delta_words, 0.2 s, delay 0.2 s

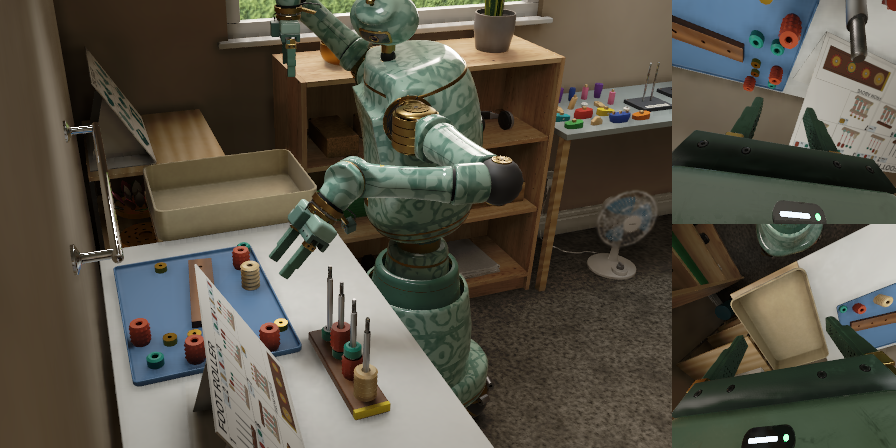R -118 522 1848, -1 100 0, 16 0 -99, 110. L -100 727 1198, -62 75 -24, 36 1 -93, 57. Base. Camera 933, 0 47 88, 100 -1 0

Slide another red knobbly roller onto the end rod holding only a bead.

R right 0 tipaway 0 L left 89 down 36 near 19 tipnear 1 open 3 B500500500
